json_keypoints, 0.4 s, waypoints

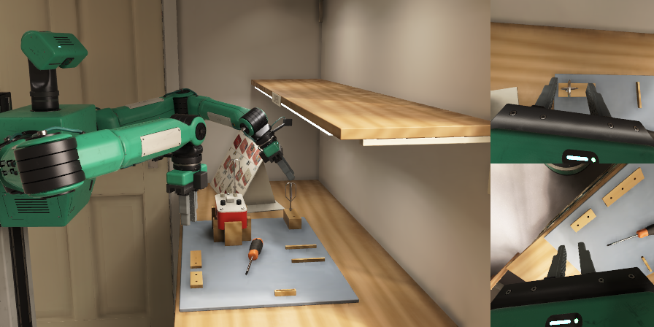R 467 -279 185, 0 1 -100, 42 91 1, 21. L 749 221 170, 57 -4 -82, -6 -100 1, 50. Base. Camera 594 -1499 577, 0 98 -21, 100 -1 -1
{"right": {"points": [467.3, -280.3, 304.7, 458.8, -297.8, 184.5, 475.9, -260.5, 184.9]}, "left": {"points": [680.2, 226.2, 268.4, 746.5, 186.6, 170.1, 750.5, 256.3, 169.6]}, "base": [0.0, 0.0, 0.000]}

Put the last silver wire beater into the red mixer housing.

{"right": {"points": [467.5, -280.1, 304.7, 459.0, -297.6, 184.5, 476.1, -260.3, 184.9]}, "left": {"points": [681.4, 226.2, 215.6, 748.2, 188.4, 117.0, 750.4, 258.3, 116.5]}}
